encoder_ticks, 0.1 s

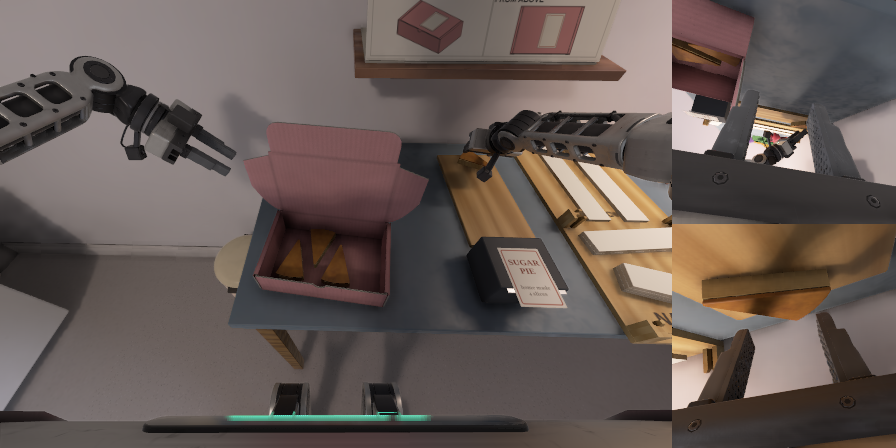R joints 83 37 -119 49 70 -25 53, 694 -398 57, 68 -16 -72, 24 97 0, 53. L joints 74 52 -78 71 124 -74 -78, 524 224 159, 1 -70 -71, 100 2 0, 42. Torso joints 404. Base. Head 0 53. Camera 114 0 489, 60 0 -80, 0 -100 0
2992,2464,696,2603,2840,1766,2653,53,2893,2638,1162,2861,3464,1209,1162,42,404,0,0,2048,2047,2651

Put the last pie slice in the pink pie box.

2978,2440,706,2558,2864,1770,2628,39,2893,2637,1162,2859,3465,1209,1161,42,404,0,0,2048,2047,2651
